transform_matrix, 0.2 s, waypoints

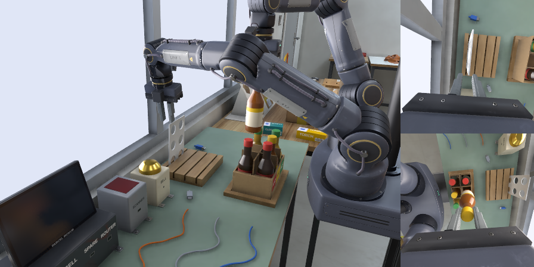R 363 59 346, 0 0 -100, 100 -1 0, 27. L 639 124 207, 0 -20 -98, -100 0 0, 22. Base. Camera 134 1017 555, 37 -85 -37, -92 -40 2
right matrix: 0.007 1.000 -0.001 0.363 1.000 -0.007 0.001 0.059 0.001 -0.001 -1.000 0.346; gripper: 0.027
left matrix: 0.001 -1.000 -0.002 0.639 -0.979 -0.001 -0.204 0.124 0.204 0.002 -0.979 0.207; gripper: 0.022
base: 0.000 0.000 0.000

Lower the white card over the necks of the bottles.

right matrix: 0.008 1.000 -0.003 0.360 1.000 -0.008 0.001 0.062 0.001 -0.003 -1.000 0.311; gripper: 0.000
left matrix: 0.001 -1.000 -0.002 0.638 -0.979 -0.001 -0.203 0.124 0.203 0.002 -0.979 0.207
